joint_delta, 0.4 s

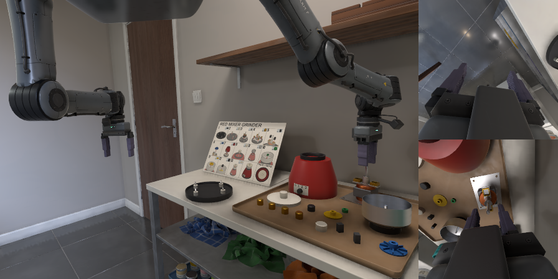R joints 4 29 52 55 -58 -73 -37, 291 -672 147, 0 0 -100, 60 -80 0, 44. L joints -8 2 -6 104 14 -96 -16, 381 234 189, 0 0 -100, -15 -99 0, 94. Torso joints 710. Base. Camera -559 -178 365, 99 5 -14, 5 -100 -5

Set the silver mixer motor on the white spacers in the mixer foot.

R504526412395615604442500 B500500500
